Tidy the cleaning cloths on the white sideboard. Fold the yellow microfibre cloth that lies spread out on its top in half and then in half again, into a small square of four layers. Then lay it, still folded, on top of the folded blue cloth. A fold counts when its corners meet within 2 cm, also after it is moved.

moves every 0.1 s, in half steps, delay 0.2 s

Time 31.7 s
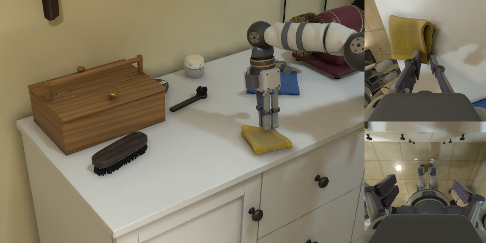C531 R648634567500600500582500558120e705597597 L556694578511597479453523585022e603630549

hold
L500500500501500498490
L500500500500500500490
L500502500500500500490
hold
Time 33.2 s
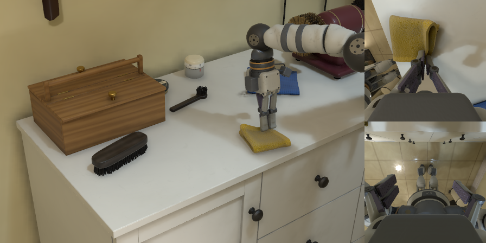C531 R648634567500600500582500558120e705597597 L556694578511597480453523585002e602631549

L501494498502500501500
L504482493505500503500
L507474486508504502500
L516470479510512503500
L515476481507512504500
hold
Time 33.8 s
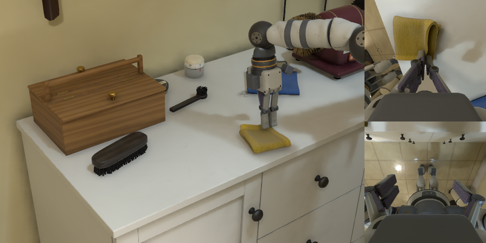C531 R648634567500600500582500558120e705597597 L556691577510598483454519587002e606624549

L502498496
hold
hold
hold
L499500502500500500531
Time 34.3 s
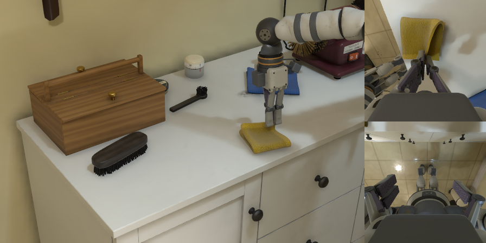C531 R648634567500600500582500558120e705597597 L558688574507599486458516589002e611618548

hold
L500500500
hold
hold
hold
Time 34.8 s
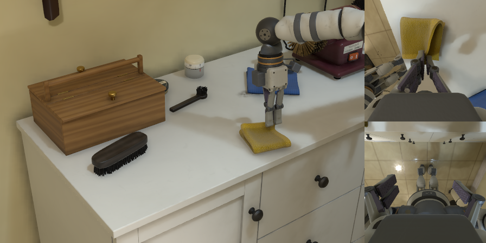C531 R648634567500600500582500558120e705597597 L558688574507599486458516589008e611618548

L496494503504502502500
L491480509509504505500e510490498
L475470509512504507500
L448474504516502508500
L432490496516500508500
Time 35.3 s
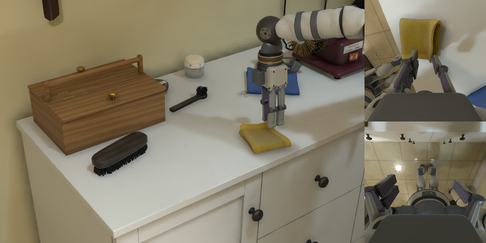C531 R648634567500600500582500558120e705597597 L557685575505599490459511591034e611616548

L438514490513500505500
L458532489
L481544492504500502500
L496544495
L501534498
